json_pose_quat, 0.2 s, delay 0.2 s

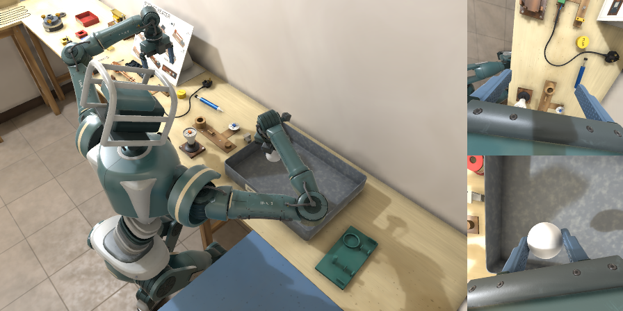R 409 -251 136, 27 3 -96, 15 -99 1, 55. L 441 325 268, -1 1 -100, 98 -17 -1, 110. Base. Camera -382 -702 1109, 53 43 -74, 60 -80 -3
{"right": {"position": [0.409, -0.251, 0.136], "rotation": [0.005, -0.988, -0.073, -0.137], "gripper": 0.055}, "left": {"position": [0.441, 0.325, 0.268], "rotation": [0.006, -0.766, -0.643, 0.000], "gripper": 0.110}, "base": [0.000, 0.000, 0.000]}

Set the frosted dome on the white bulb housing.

{"right": {"position": [0.386, -0.126, 0.135], "rotation": [0.034, -0.961, -0.241, -0.132], "gripper": 0.053}, "left": {"position": [0.441, 0.325, 0.267]}}
